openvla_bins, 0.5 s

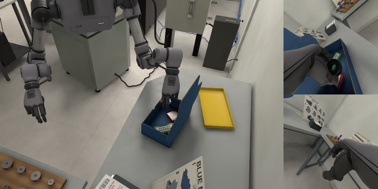R -469 105 1033, 11 89 45, 31 40 -86, 54, tips 15 12 124, 24 81 125, 5 81 125, -11 40 66, -27 37 59. L 123 32 1065, 6 72 69, 23 -68 69, 48, tips 15 -15 124, 23 -79 125, 5 -76 125, -12 -43 56, -28 -40 51. Base. Camera 1695, 1 -70 -71

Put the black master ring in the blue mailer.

128 128 128 128 128 128 143 128 128 128 128 128 128 128 128 128 128 128 128 128 128 128 116 169 148 128 150 152 86 128 128 128 128 128 128 128 128 128 128 128 128 128 128 128 128 128 128
